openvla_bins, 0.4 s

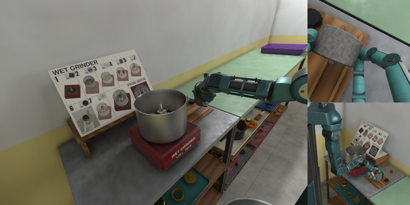R 294 -4 815, 39 46 80, 65 48 -59, 43, tips 0 -76 150, 6 4 150, -6 3 151. Base. Camera 514, -12 -86 -49

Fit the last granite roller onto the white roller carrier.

86 95 74 126 132 130 68 128 128 128 129 127 128 127 128 128 128 128 128
